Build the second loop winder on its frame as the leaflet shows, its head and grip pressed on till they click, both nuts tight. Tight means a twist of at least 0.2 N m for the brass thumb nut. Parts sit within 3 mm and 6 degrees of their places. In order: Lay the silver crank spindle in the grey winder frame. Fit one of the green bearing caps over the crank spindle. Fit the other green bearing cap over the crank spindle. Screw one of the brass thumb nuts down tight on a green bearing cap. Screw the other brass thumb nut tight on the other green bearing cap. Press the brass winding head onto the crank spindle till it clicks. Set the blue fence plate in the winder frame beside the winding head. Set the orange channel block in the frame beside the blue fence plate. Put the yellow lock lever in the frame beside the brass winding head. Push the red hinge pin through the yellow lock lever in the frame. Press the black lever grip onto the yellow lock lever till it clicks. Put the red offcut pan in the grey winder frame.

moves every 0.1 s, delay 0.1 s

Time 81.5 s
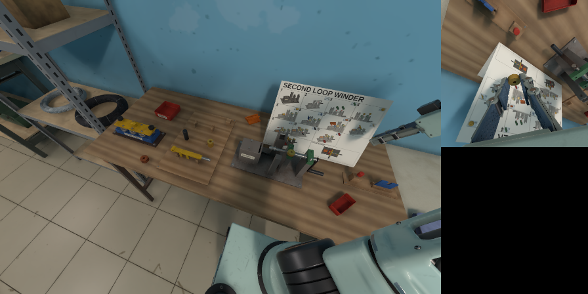C553 R639613341478593530418500443025e595521263

R444497486501478505500
R443500487502479504500e486489489
R443502488503480504500
R443505488503481505500
R445508489503483505500
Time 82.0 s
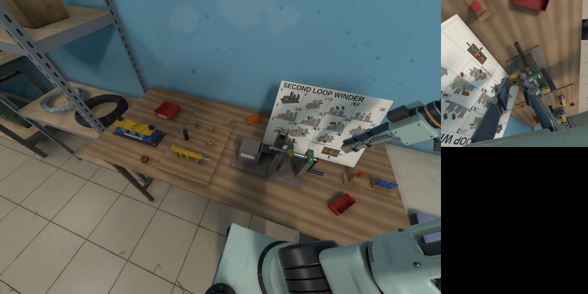C553 R608613333462590522446499416025e585513257

R452511491503486504500
R461512493503490503500
R474512496502493503500
R486511498501496502500
R495507499500498501500
